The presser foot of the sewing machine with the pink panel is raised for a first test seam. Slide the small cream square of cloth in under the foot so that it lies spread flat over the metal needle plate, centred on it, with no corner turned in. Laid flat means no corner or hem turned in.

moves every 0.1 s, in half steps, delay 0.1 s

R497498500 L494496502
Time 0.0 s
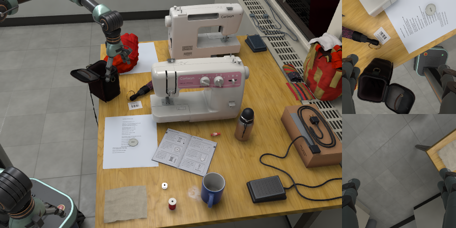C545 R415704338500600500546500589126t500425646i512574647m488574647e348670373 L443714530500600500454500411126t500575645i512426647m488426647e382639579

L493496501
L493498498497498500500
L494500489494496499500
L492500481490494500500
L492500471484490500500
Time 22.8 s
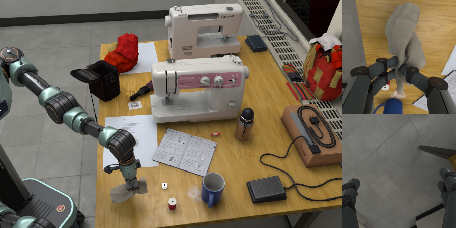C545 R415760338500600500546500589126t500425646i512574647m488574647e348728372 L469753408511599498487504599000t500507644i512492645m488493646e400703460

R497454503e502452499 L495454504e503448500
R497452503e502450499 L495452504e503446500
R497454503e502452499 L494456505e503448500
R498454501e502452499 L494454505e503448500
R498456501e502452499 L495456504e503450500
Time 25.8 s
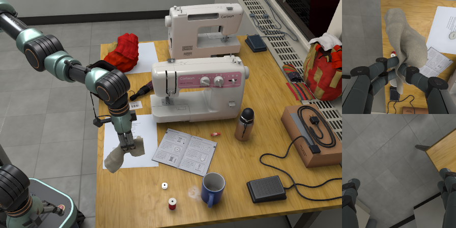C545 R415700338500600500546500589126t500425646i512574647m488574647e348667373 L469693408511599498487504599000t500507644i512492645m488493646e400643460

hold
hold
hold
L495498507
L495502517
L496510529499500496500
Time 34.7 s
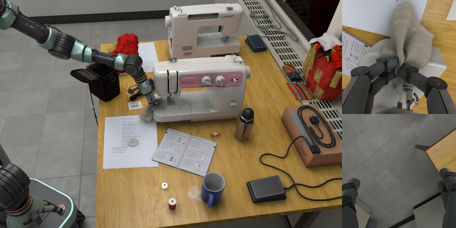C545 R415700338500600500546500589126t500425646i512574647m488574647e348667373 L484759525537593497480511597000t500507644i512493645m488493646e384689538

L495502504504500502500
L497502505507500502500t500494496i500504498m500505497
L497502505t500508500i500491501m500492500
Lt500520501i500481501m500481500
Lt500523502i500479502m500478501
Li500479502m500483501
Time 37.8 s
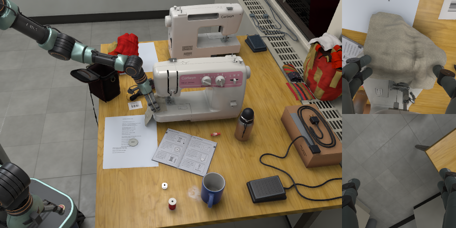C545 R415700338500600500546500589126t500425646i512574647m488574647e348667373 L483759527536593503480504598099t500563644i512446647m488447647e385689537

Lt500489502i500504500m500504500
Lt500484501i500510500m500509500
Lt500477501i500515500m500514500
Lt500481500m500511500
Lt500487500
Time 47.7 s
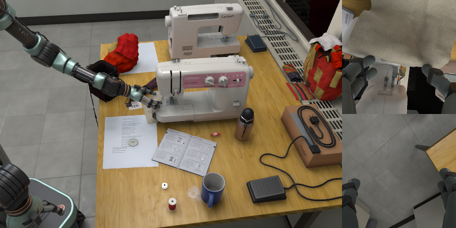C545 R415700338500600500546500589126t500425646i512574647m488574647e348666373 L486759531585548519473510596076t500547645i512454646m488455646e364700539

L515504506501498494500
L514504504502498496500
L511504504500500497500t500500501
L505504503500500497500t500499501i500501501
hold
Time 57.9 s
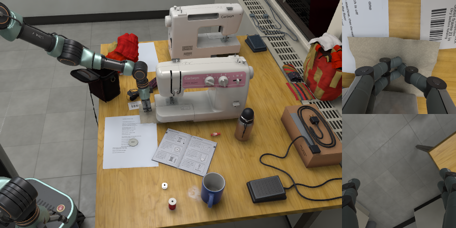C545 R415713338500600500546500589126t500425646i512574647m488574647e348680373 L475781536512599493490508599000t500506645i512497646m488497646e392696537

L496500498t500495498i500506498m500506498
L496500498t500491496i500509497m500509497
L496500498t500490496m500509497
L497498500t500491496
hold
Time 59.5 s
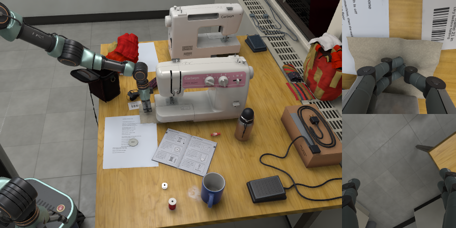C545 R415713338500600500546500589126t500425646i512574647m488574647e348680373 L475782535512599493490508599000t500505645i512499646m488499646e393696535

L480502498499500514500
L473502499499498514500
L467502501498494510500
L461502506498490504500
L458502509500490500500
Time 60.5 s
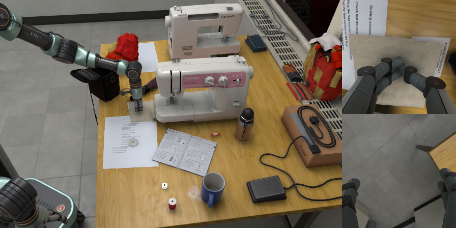C545 R415713338500600500546500589126t500425646i512574647m488574647e348680373 L462782537504600492478508597000t500505644i512499646m488499646e383700544

L470496504498492501500
L481490502
L493486501500498500500
L497486500
L497490500
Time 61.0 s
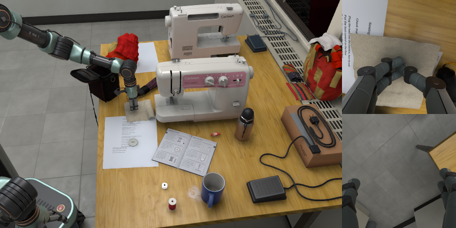C545 R415713338500600500546500589126t500425646i512574647m488574647e348680373 L456781538504600492473508596000t500505645i512499646m488499646e378700551

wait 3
Lt500496499i500502499m500502499
hold
Lt500498499i500500499m500500499
L500494500502500499500t500502500i500496500m500496500
L506488501502500496500t500518502i500482502m500482502
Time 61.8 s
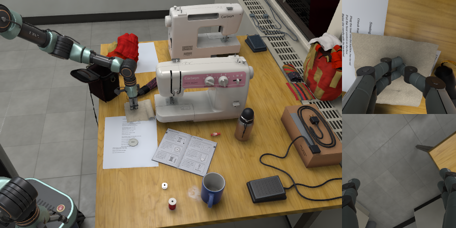C545 R415713338500600500546500589126t500425646i512574647m488574647e348680373 L456780538504600493473508596000t500505645i512497646m488497646e377699551

L515478503505498491500t500531501i500469501m500469501
L523468507509498485500t500534500i500465500m500465500
L532462507510498484500t500525499i500472499m500473499
L533460509512498483500i500484499m500484499
L528468506509498485500
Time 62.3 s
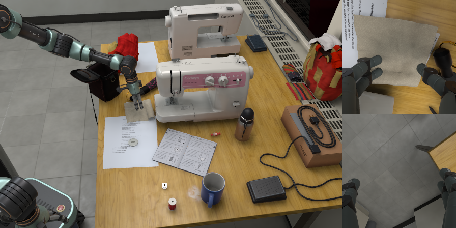C545 R415713338500600500546500589126t500425646i512574647m488574647e348680373 L463774540514599499472505596062t500541646i512462647m488462647e377698553

L519476505507498489500
L510486502
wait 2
Lt500499500i500501500m500501500
Lt500495500i500505500m500505500
L494500499498502501500
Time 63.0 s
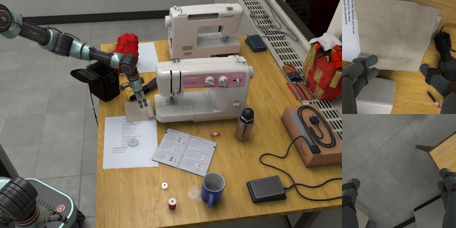C545 R415713338500600500546500589126t500425646i512574647m488574647e348680373 L467770541520598503471503596069t500544646i512458647m488457647e378697554

L494504499497504503500t500495500i500505500m500505500
L496504498497504505500t500495500i500505500m500505500
L497504497497504505500t500495500i500505500m500505500
L496504498498504504500t500495500i500505500m500505500
L493504498498504504500t500495500i500505500m500505500
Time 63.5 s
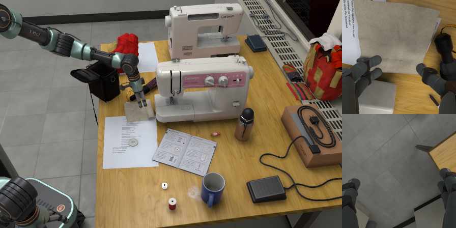C545 R415713338500600500546500589126t500425646i512574647m488574647e348680373 L466771541517599501474504596055t500537646i512464647m488464647e379697553

L493504498497502505500t500494500i500505500m500505500
L496504498497502505500t500494500i500505500m500505500
L496504498497504505500t500494500i500506500m500506500
L496504498498504504500t500494500i500506500m500506500
L496504498498504504500t500494500i500506500m500506500
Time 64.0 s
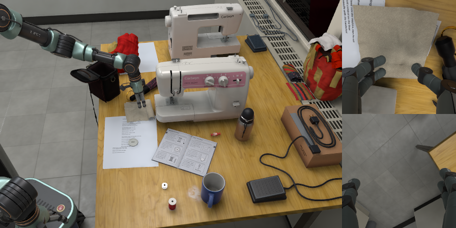C545 R415713338500600500546500589126t500425646i512574647m488574647e348680373 L466773541512599497476505597040t500529646i512471647m488471647e381698551

L494502499497504505500t500494500i500506500m500506500
L494502499497504505500t500494500i500506500m500506500
L496504498498504504500t500494500i500506500m500506500
L495504497498504504500t500494500i500506500m500506500
L495504497497502505500t500494500i500506500m500506500
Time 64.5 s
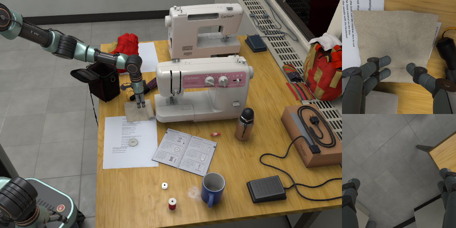C545 R415713338500600500546500589126t500425646i512574647m488574647e348680373 L465775540508600495480507598023t500520646i512480647m488480647e383697548

L496504498497502505500t500494500i500506500m500506500
L496504498498504504500t500494500i500506500m500506500
L494506499498504504500t500494500i500506500m500506500
L494510499t500494500i500506500m500506500
L497512500t500494500i500506500m500506500
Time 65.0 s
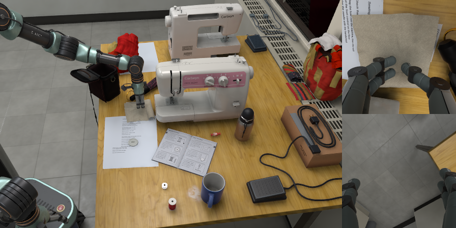C545 R415713338500600500546500589126t500425646i512574647m488574647e348680373 L465777540503600492482508598006t500511646i512488647m488488647e386697546

L497514500i500506500m500506500
L497514500t500496499i500503499m500503499
L496512498t500493497i500506498m500506498
L496510498i500506497m500506497
L498506494t500489494i500509496m500509496
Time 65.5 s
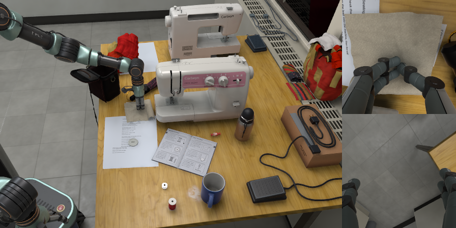C545 R415713338500600500546500589126t500425646i512574647m488574647e348680373 L464781540502600492482509598000t500505645i512494647m488494647e387698543

L500504490t500490495
L499502483
L498500476
L499500470
L497500471
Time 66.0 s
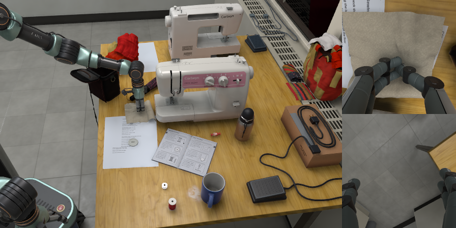C545 R415713338500600500546500589126t500425646i512574647m488574647e348680373 L465782537503600492482508598000t500503644i512496646m488496646e387698541

L491500479
L483500486
L477500491
L472500494
L472500497
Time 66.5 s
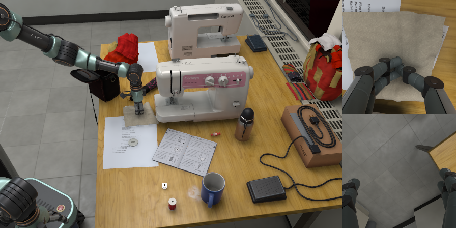C545 R415713338500600500546500589126t500425646i512574647m488574647e348680373 L463782532503600492483508598000t500502644i512496646m488496646e385700541

L473500499
L475500497
L479500496
hold
L492500499
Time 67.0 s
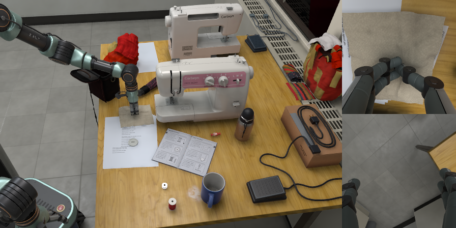C545 R415713338500600500546500589126t500425646i512574647m488574647e348680373 L458782531503600492483508598000t500502644i512496646m488496646e379702545

hold
hold
L496496501
L496490501
L496488508
L494490515
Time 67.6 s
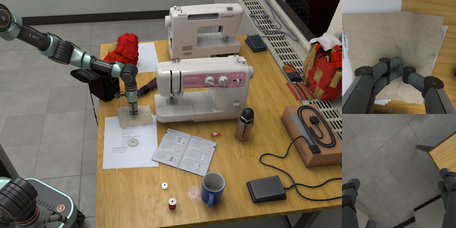C545 R415713338500600500546500589126t500425646i512574647m488574647e348680373 L457782531503600492482508598000t500502644i512496646m488496646e379702546

L491494520
L492498522
L494502515
L497506505
L497506500
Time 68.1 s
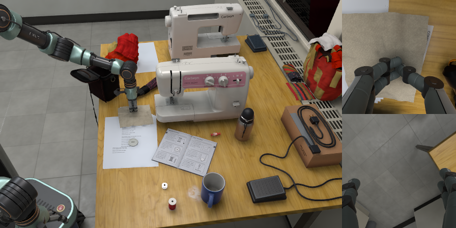C545 R415713338500600500546500589126t500425646i512574647m488574647e348680373 L456781536503600492482508598000t500502644i512496646m488496646e378701549

L499504498500498500500
L499502506500494500500
L500502513500488500500
L504502520500484500500
L503500523500482500500i500505498
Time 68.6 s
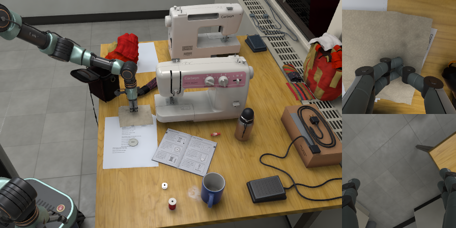C545 R415713338500600500546500589126t500425646i512574647m488574647e348679373 L456782537503600492478509597000t500501644i512498645m488496646e379700549

L505500525500482500500
L503500523502482499500
L503500523502482499500
L501500520501484502500
L500494513
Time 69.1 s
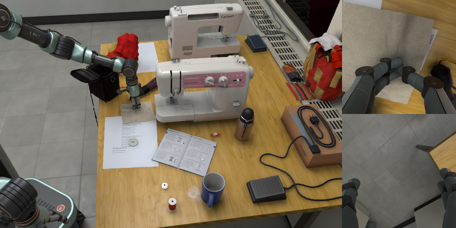C545 R415713338500600500546500589126t500425646i512574647m488574647e348679373 L458782542505600493463509593000t500501644i512498645m488496646e380699550

L499488506500496500500
L498484501
L497486500
L496490498
hold
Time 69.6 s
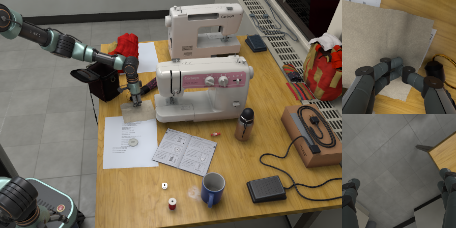C545 R416713338500600500546500589126t500425646i512574647m488574647e348680373 L459780544504600493459508591000t500502644i512498645m488496646e380698551

L497496500t500496498i500503499m500505498
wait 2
Lt500499500i500499500m500502500
Lt500501500i500498500m500501500
Lt500502500m500501500
Lm500501499
L499494498502500499500t500507501i500493502m500496500
L502490496503500495500t500522503i500479503m500481502
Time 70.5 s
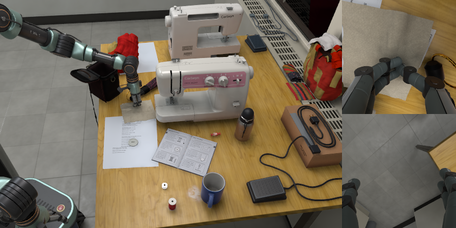C545 R415713338500600500546500589126t500425646i512574647m488574647e348680373 L459780544504600493459508591000t500504644i512497645m488495647e380698552

L506480492508500491500t500531502i500469502m500471501
L511472491510500487500t500531500i500468500m500469500
L514468489511502486500t500521499
L514468489513502484500
L512472490511502486500t500504499m500495499
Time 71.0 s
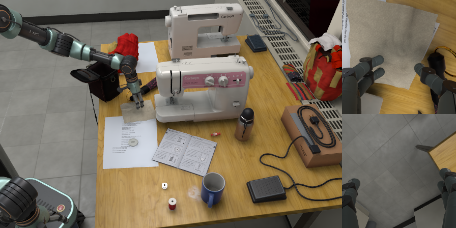C545 R415713338500600500546500589126t500425646i512574647m488574647e348680373 L462775543513599500460505592056t500537646i512464648m488465647e377698554

L508480494507500489500i500499499
L505486496503500495500
hold
hold
hold
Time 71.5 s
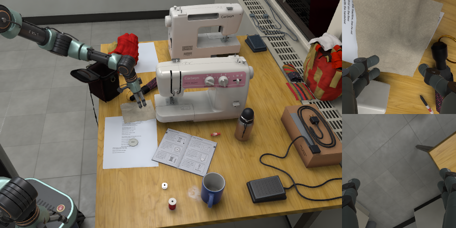C545 R415713338500600500546500589126t500425646i512574647m488574647e348680373 L464771541520598505461503592064t500541645i512460646m488460647e376698555

hold
hold
hold
L497498500
hold
hold
Lt500498500i500502500m500502500
hold
Lt500498500
hold
Li500501500
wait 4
L500498500500504503500t500499500m500501500
L503500500498506504500
L507502502499512508500
